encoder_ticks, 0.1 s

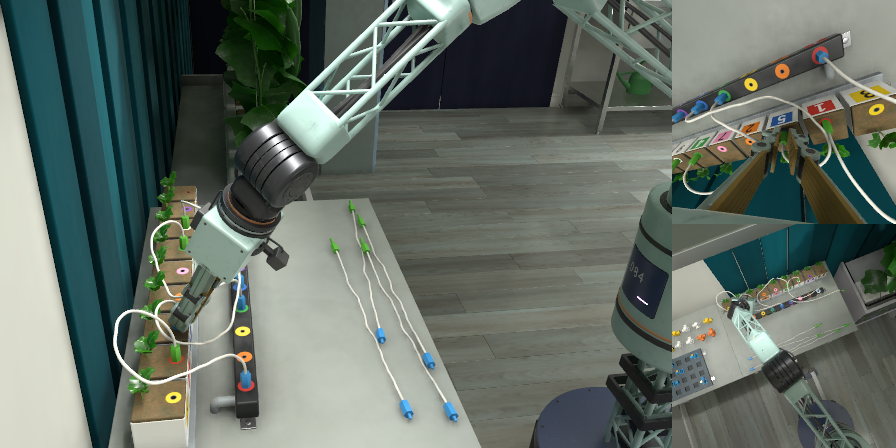R joints -15 55 75 -38 34 74, 1088 165 931, 42 -24 -87, 50 87 0, 14. Torso joints 133. Base. Camera 1007 1041 1583, -16 -86 -49, -99 16 4
1876,2676,2900,1618,2440,2887,14,133,0,0,2048

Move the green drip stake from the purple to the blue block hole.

1875,2676,2900,1618,2442,2888,29,133,0,0,2048
